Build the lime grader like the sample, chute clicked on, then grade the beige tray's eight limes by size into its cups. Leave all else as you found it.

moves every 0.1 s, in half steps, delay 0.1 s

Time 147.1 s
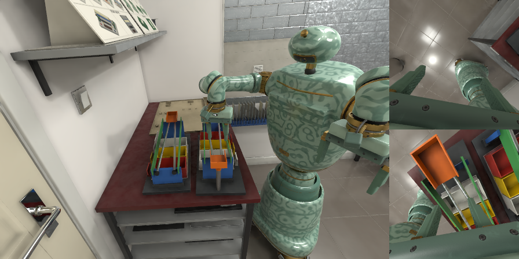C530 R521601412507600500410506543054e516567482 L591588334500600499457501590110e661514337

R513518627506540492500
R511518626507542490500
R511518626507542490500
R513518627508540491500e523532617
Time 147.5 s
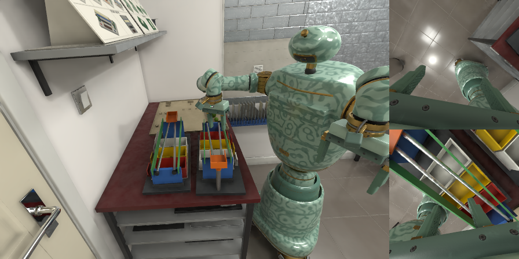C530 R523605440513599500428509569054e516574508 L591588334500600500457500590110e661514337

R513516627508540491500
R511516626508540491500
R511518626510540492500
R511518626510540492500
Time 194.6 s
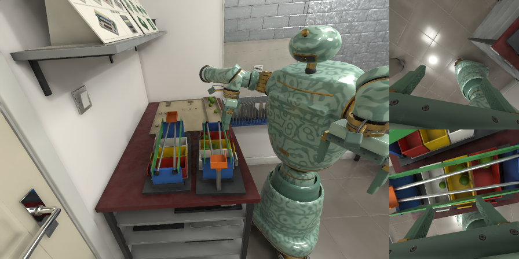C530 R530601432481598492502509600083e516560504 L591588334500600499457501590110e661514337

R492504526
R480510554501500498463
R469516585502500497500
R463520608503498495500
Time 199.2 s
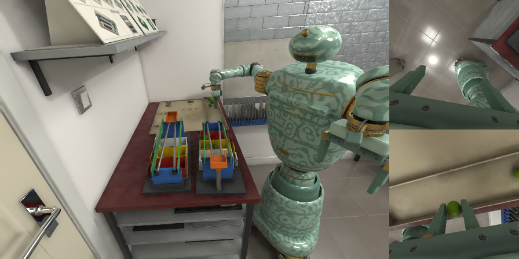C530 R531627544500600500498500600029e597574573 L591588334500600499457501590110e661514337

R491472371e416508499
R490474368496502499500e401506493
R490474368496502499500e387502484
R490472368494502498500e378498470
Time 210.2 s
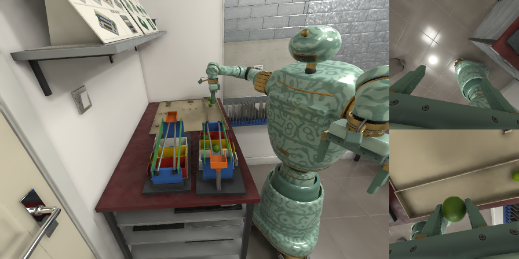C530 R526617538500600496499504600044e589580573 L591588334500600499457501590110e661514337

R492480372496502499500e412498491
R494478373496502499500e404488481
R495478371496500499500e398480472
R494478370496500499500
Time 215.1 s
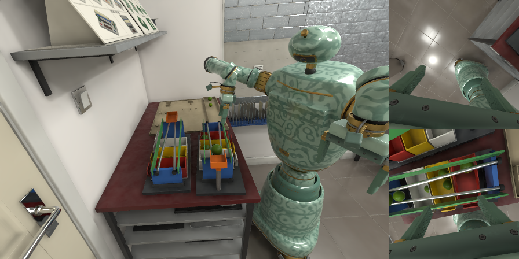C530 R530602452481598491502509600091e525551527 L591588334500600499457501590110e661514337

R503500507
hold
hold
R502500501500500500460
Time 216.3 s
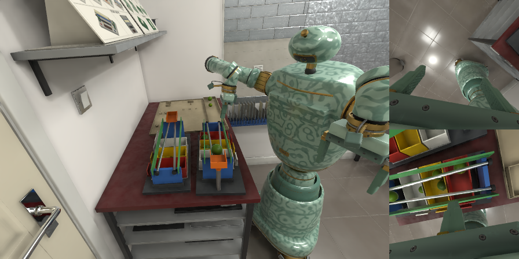C530 R530602452481598492502508600000e524551526 L591588334500600499457501590110e661514337

R482502430500500493500
R478506415500500490500
R476506407500500490500
R477504405500500490500
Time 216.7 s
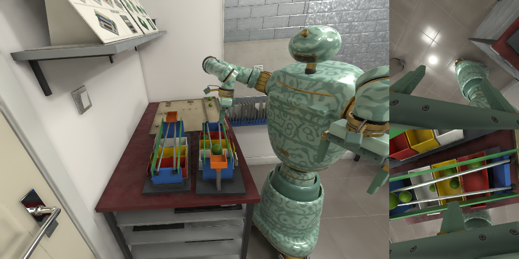C530 R526604436488599493502508600000e519550508 L591588334500600499457501590110e661514337

R477504405498500489500
R476504407498500489500
R477504409498500492500
R480508419498500492500
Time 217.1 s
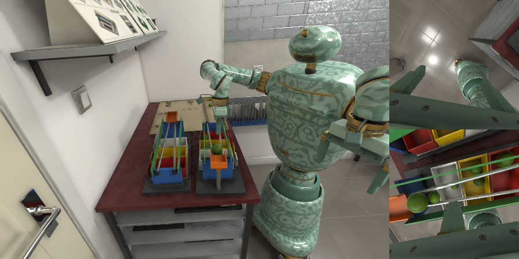C530 R520605412498600493503507600000e518552489 L591588334500600499457501590110e661514337

R489524452
R497542486
R499540502
R499530504
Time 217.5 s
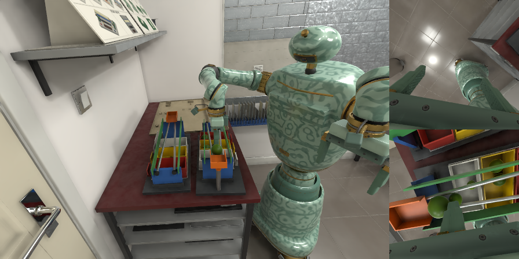C530 R519612406500600492503508600000e517556483 L591588334500600499457501590110e661514337

R499520504
R499514504
R499480504
R503442509
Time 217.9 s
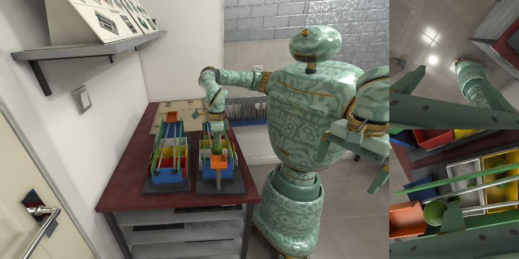C530 R518612407500600492503508600000e517556484 L591588334500600499457501590110e661514337

R512448539499500504500
R520476571500500507500
R522490589500500510500
R526492594500500510500
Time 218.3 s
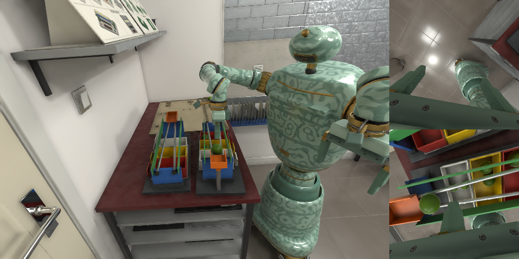C530 R522605420495600492503508600000e517552497 L591588334500600499457501590110e661514337

R527492596502500511500
R526492597501500513500
R524492596500500510500
R525490592500500510500
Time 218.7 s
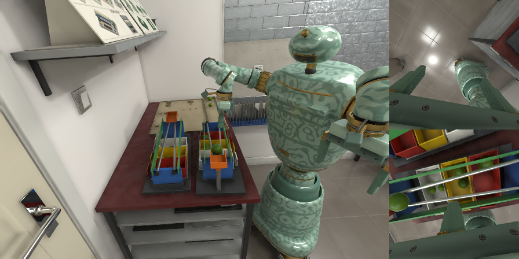C530 R527603441486599491502509600000e521551517 L591588334500600500457501590110e661514337

R521492572502500508500
R514496551501500506500
R507498526
hold
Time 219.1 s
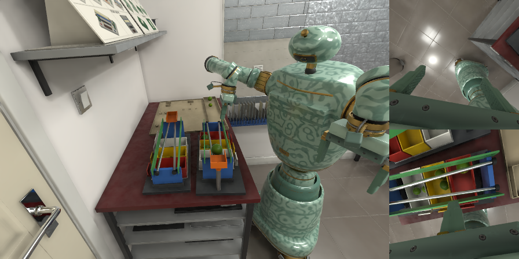C530 R530602452481598491502509600000e525551528 L591588334500600499457501590110e661514337

R502500501
hold
hold
hold
R495498475501500498500
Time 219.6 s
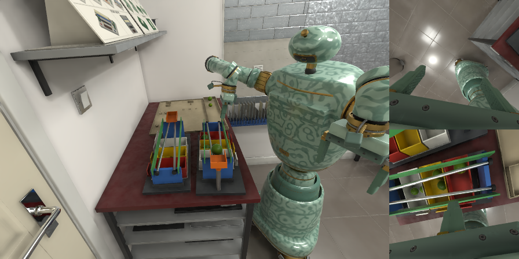C530 R530602453481598492502509600000e525551528 L591588334500600499457501590110e661514337

R491496446501500496500
R485494418500500493500
R481494403500500493500e478484408
R480494397500500493500
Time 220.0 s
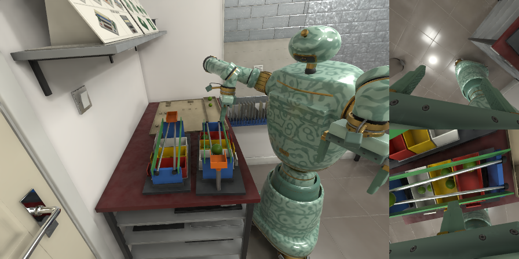C530 R528602439485599493502508600000e520549511 L591588334500600499457501590110e661514337

R481494396498500492500
R481494396498500492500
R480494394498500492500
R480492394498500492500
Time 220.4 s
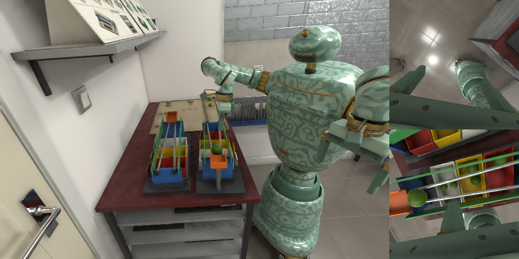C530 R523601416492599493503507600000e519548489 L591588334500600499457501590110e661514337

R481492396498500492500
R481494400497500493500
R483498411497500493500
R490516447
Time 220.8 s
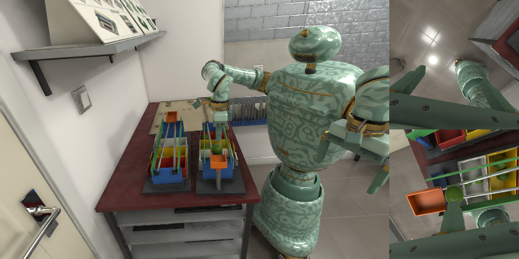C530 R519600393499600493503507600000e523549468 L591588334500600499457501590110e661514337

R497538483
R497548501
R498546503
R499528504
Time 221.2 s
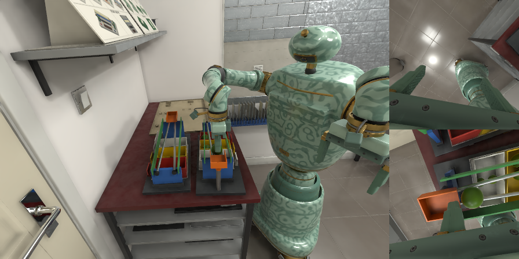C530 R518608389500600492504508600000e522555466 L591588334500600499457501590110e661514337

R502508508
R502500526
R503500543
R500500553
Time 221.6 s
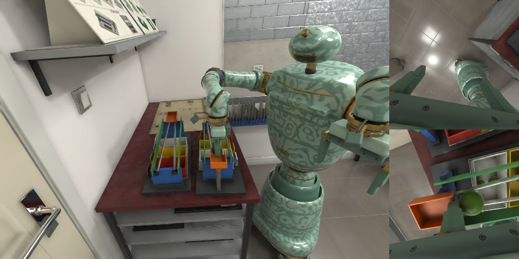C530 R518611393500600492503508600000e520555471 L591588334500600499457501590110e661514337

R501494556
R503464553
R505438549
R512454564502500504500
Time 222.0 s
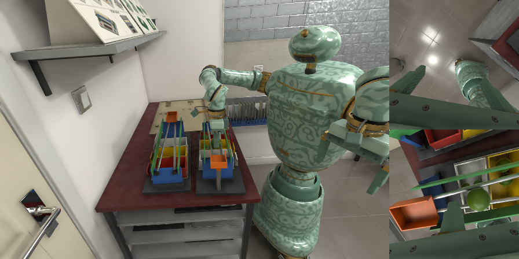C530 R518606405499600492503508600000e518551483 L591588334500600499457501590110e661514337

R520484578502500508500
R523498591502500508500
R526500594500500510500
R527502596500500510500
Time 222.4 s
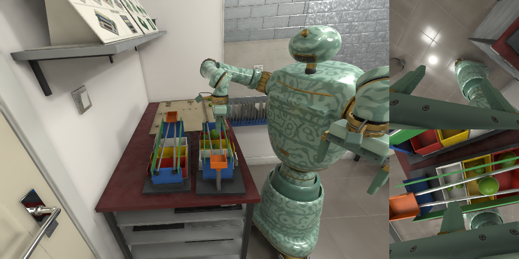C530 R523602425492599492503509600000e518549502 L591588334500600500457501590110e661514337

R526502597502500511500
R524500596502500511500
R523500591500500510500
R520500574502500508500
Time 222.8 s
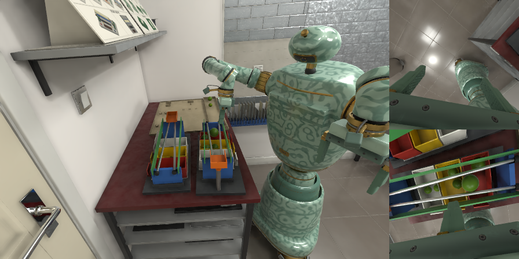C530 R528602443484598492502509600000e523550521 L591588334500600500457501590110e661514337

R514500551
R507500526502500501500
hold
R502500501
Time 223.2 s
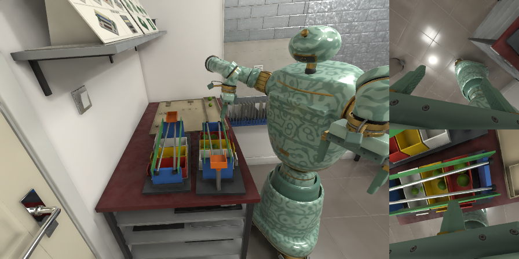C530 R530602453481598492502509600000e525551528 L591588334500600499457501590110e661514337

hold
hold
hold
R484502523
R468508548501500498540
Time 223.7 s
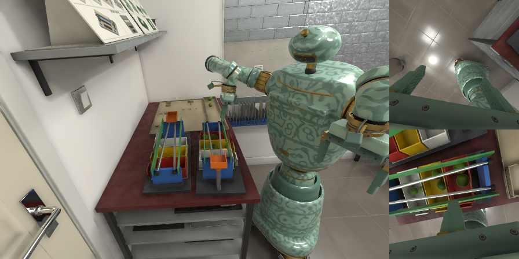C530 R530602453481598492502508600000e526552530 L591588334500600499457501590110e661514337

R453514577502498497540
R444516597502498497537
R446518608502500497500
R453520616503500495500
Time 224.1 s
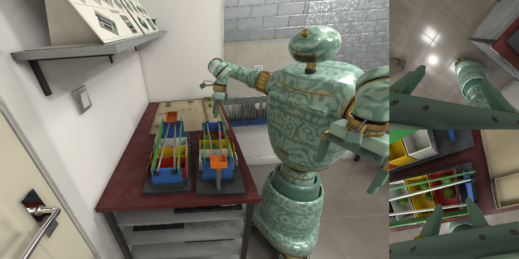C530 R519606471484598493501507600046e538561549 L591588334500600499457501590110e661514337

R464520618503498495500
R470520622502498497500
R479520624504500498500
R490520626505500496500
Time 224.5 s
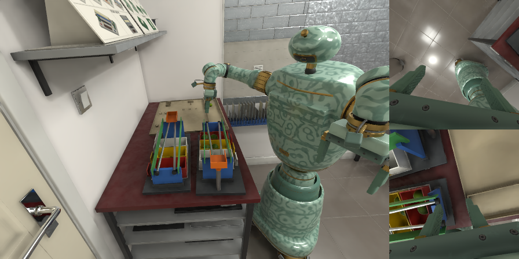C530 R511610498488599494500506600046e556573564 L591588334500600499457501590110e661514337

R501520624503500495500e581550533
R508520624503500495500e579546527
R514520625505498496500e576530520
R521520625506498494500e577516518
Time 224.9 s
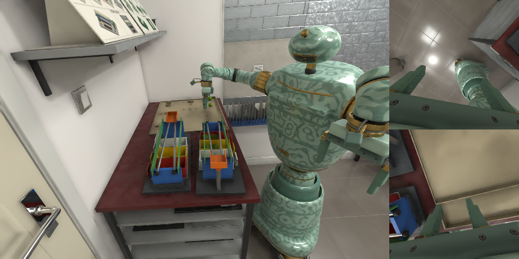C530 R512615529492600496499504600046e574582570 L591588334500600499457501590110e661514337

R524520625e571508512
R524520625505500496500e567504509
R524520625504500493500e553496504
R523520627503498495500e544494503
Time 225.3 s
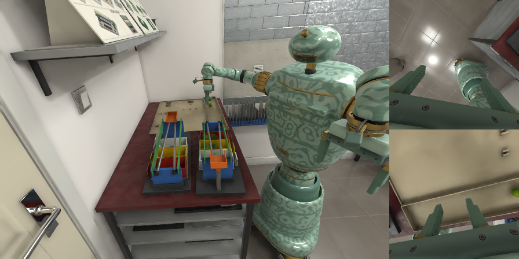C530 R517619552495600498499502600046e588584572 L591588334500600499457501590110e661514337

R523520627505498496500e535492502
R524520622505500496500
R523528612503500495500
R519538597503498495500
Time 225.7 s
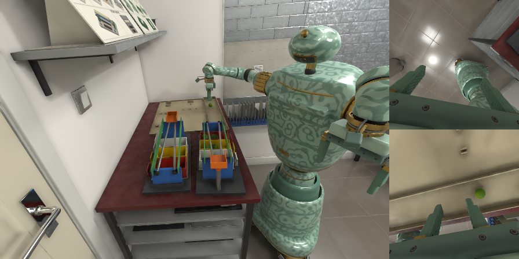C530 R523625582500600499498501600046e594581573 L591588334500600499457501590110e661514337

R511546563e501514498
R502544526
R500526507
R500508500
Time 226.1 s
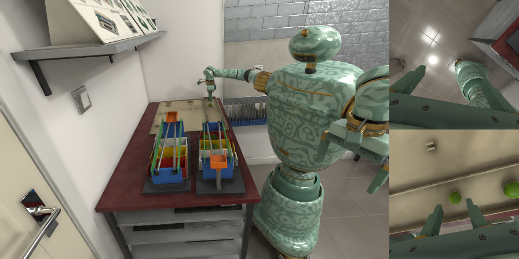C530 R524634590501600500497500600046e594584572 L591588334500600499457501590110e661514337

hold
hold
R499520502
R499540502
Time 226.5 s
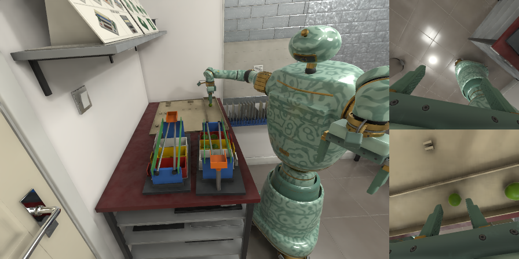C530 R524635590501600500497500600046e594585572 L591588334500600499457501590110e661514337

R502544501
R502538501
R500522500
hold
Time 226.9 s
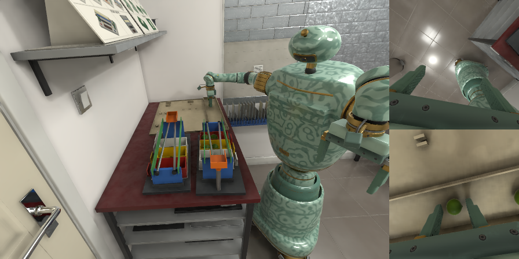C530 R524644591501600500497500600046e594588572 L591588334500600499457501590110e661514337

hold
R500498500500500500480
hold
hold
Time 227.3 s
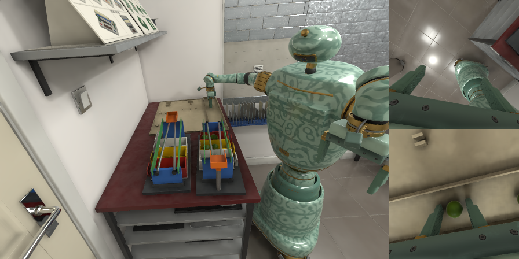C530 R524644591501600500497500600029e594588572 L591588334500600499457501590110e661514337

hold
hold
hold
R503472499502500501497e504498501
R502444494
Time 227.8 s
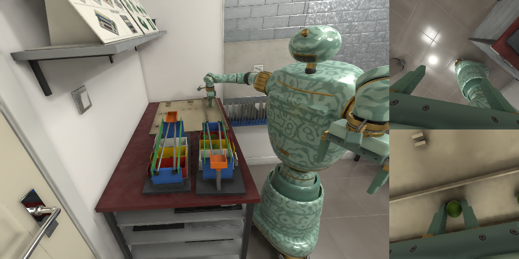C530 R524642591500600501497499600029e594588572 L591588334500600499457501590110e661514337

R500430468498502499500
R498430438
R497448408497500501500e502492501
R495468386497500501500e498510499
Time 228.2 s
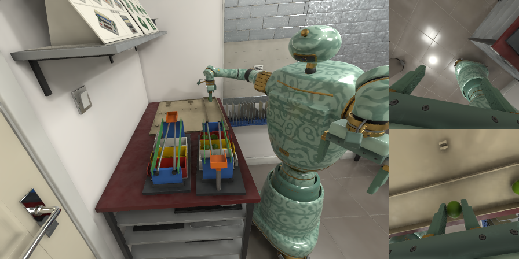C530 R524627575500600500498500600029e595583572 L591588334500600499457501590110e661514337

R496476374496502499500e488508499
R497478372e476508500
R497478372496500499500e462508499
R496478374496500499500e453506498
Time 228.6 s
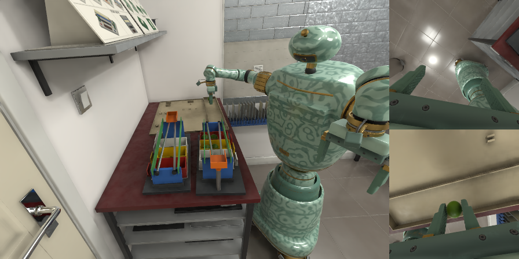C530 R523623550500600498499502600029e590585572 L591588334500600499457501590110e661514337

R497478375494502498500e443506495
R497478375e431502492
R497478372494500501500
R495476371494500501500
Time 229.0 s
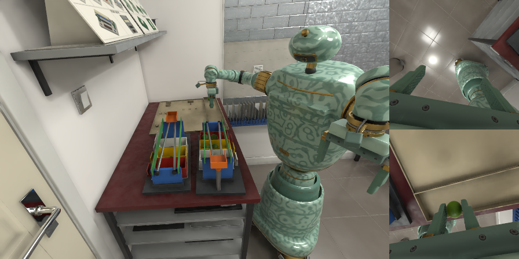C530 R522619523500600496499504600029e575584570 L591588334500600499457501590110e661514337

R496476374496502499500
R496478374496502499500
R497478372493500500500
R497476372
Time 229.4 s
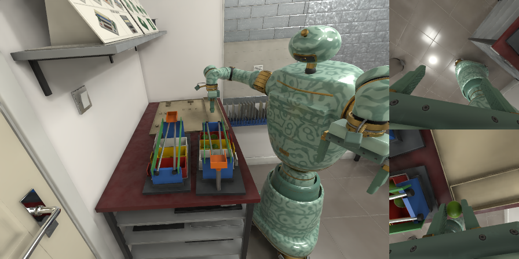C530 R521613492500600493500507600029e553572563 L591588334500600499457501590110e661514337

R497476372496502499500
R496476374494502501500e416428414
R496476374493502500500e426436406
R497476372493502500500e432446396
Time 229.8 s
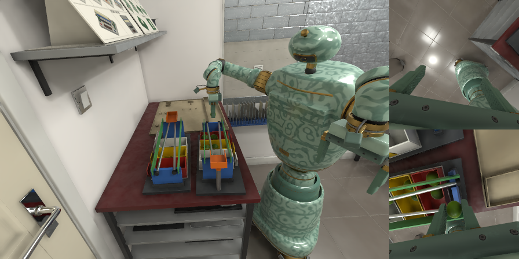C530 R520609468500600491501509600029e534556544 L591588334500600499457501590110e661514337

R497478372
R496476374494502501500
R495476371
R495476371494502501500
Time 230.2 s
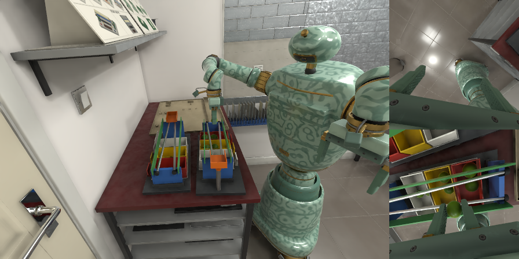C530 R520604436500599489502511599029e522548518 L591588334500600499457501590110e661514337

R495476371493502500500
R496476374
R496478374494500501500
R496478374
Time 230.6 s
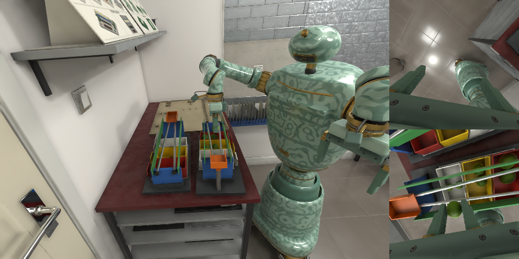C530 R519599409501599486502514599029e520545492 L591588334500600499457501590110e661514337

R495480376494502501500
R496488381
R497518408
R496550442496500502500
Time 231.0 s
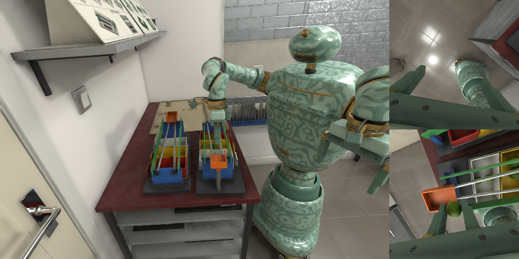C530 R518599388501599485503515599029e524546469 L591588334500600499457501590110e661514337

R495558472
R496550492
R498530499
hold
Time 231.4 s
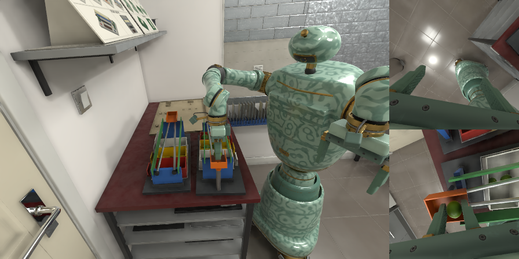C530 R518610384500599484503516599029e523552466 L591588334500600499457501590110e661514337

hold
hold
R500498510499500502540
R502498518499500502540
R503498528500500500535
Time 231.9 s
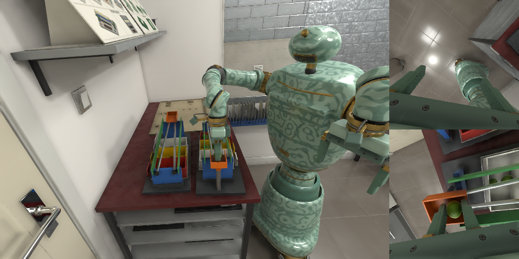C530 R518610386499599483503517599069e522552468 L591588334500600499457501590110e661514337

R501500537
R503500543e490490539
R501498544
R501494544
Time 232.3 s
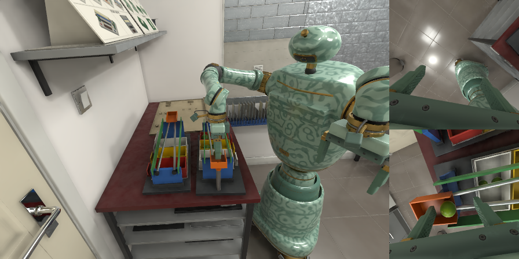C530 R518610395499599483503517598075e520551477 L591588334500600499457501590110e661514337

R501486544
R504466548
R507452553502500501500
R530462545507502512500
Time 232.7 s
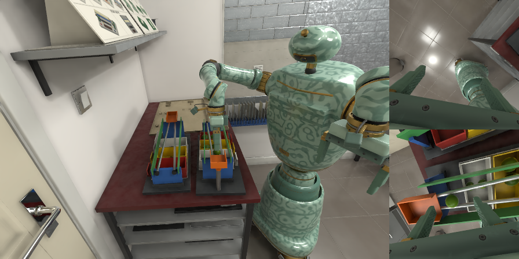C530 R519603406499599483503517599075e519547488 L591588334500600499457501590110e661514337

R552480530512502525500
R551490520514500526500
R539492514511500519500
R520496509
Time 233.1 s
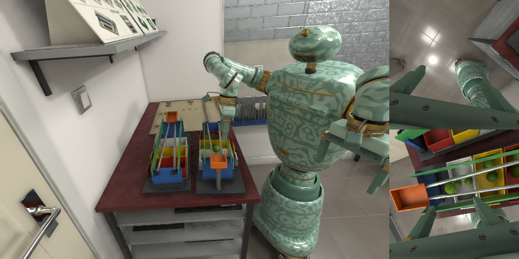C530 R528600410483598491501510600075e523538486 L591588334500600499457501590110e661514337

hold
R502500501500500500500
hold
hold
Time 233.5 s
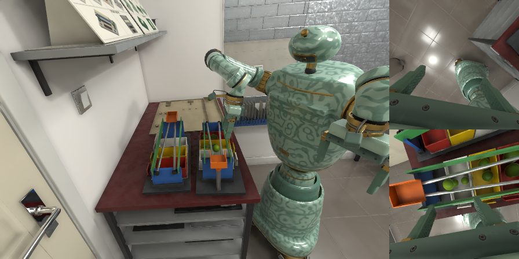C530 R529600411481598492501509600075e523538486 L591588334500600499457501590110e661514337

R500498500
hold
R497500515
R490504539501500498500
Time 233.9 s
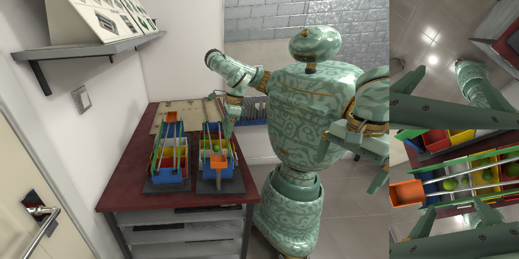C530 R529600412481598492501509600075e523538487 L591588334500600499457501590110e661514337

R479508570501500498479
R470512598501500498500
R467514617502500497500
R466512622502500497500
